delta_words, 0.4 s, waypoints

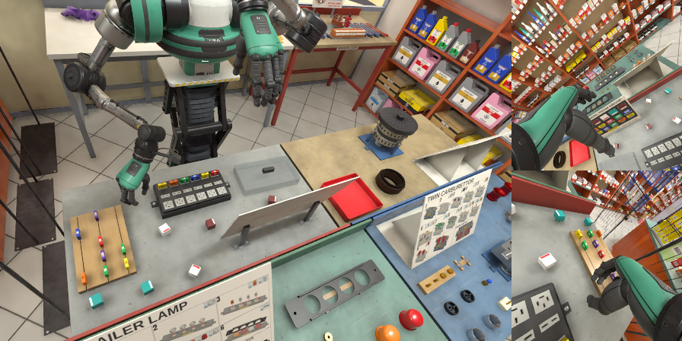R -239 780 521, 0 100 1, -46 1 -89, 29, tips 15 24 124, 23 68 125, 6 69 125, -10 40 66, -21 39 59. L 43 317 528, 0 100 0, -46 0 89, 96, tips 15 12 123, 21 -106 124, 4 -106 125, -13 -107 122, -28 -104 102. Base. Camera 871, 14 74 66, 98 -19 0

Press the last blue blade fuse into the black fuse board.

R left 114 down 1 near 85 cw 30 tipleft 1 open 1t500500500i500500500m500500500r500500500l500500500 L right 0
